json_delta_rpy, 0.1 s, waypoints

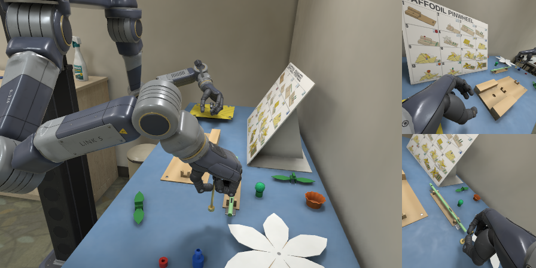R 486 -305 863, -7 15 -99, 90 43 0, 0, tips 17 36 106, 19 53 108, 7 44 71, -10 41 63, -21 40 57. L 391 252 855, -21 -76 -62, -97 26 0, 26, tips 15 -26 125, 24 -68 125, 6 -67 125, -10 -41 66, -21 -39 60. Base. Camera 525 -747 1182, -14 91 -39, 99 17 3

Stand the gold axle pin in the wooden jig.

{"right": {"position": {"x": -24.9, "y": 87.1, "z": 10.0}, "rotation": {"roll": -0.1, "pitch": 0.2, "yaw": -0.7}, "thumb": {"thumb_x": 0.1, "thumb_y": 1.7, "thumb_z": -0.8}, "index": {"index_x": 0.2, "index_y": -1.2, "index_z": -0.6}, "middle": {"middle_x": -0.1, "middle_y": 0.0, "middle_z": -0.2}, "ring": {"ring_x": -0.1, "ring_y": 0.2, "ring_z": -0.1}, "little": {"little_x": 0.4, "little_y": 0.0, "little_z": 0.4}}, "left": {"position": {"x": 0.1, "y": -0.6, "z": 0.5}, "rotation": {"roll": 0.1, "pitch": 0.0, "yaw": 0.0}, "grip": 0.25, "thumb": {"thumb_x": 0.0, "thumb_y": -1.2, "thumb_z": -1.0}, "index": {"index_x": 0.0, "index_y": -0.1, "index_z": 0.0}, "ring": {"ring_x": -0.2, "ring_y": 0.7, "ring_z": -0.7}, "little": {"little_x": 0.3, "little_y": 0.0, "little_z": -0.9}}, "base": {"forward": -0.3, "left": 0.1, "turn_left": 0.0}}
